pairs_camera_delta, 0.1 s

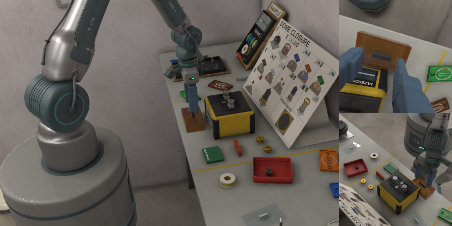R 74 -47 1418, 9 79 60, -14 -59 79, 52. Camera 806, -10 -84 -53

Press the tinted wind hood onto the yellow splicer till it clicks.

position x=+1 y=+8 z=+4 rotation rx=+0.4 ry=-0.1 rz=+0.0
